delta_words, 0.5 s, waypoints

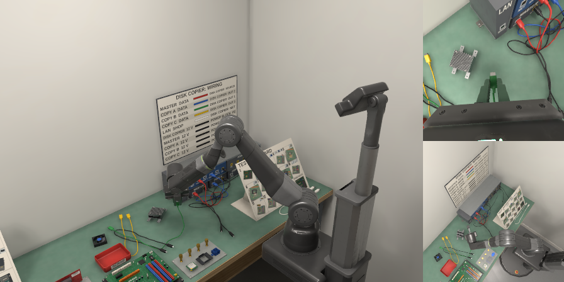R -206 1068 1498, -6 94 33, 99 0 16, 15. Base. Camera 1189, -2 44 90, 100 4 0

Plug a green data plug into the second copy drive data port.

R right 82 up 10 away 64 tipnear 2 cw 6 close 15 B500500500
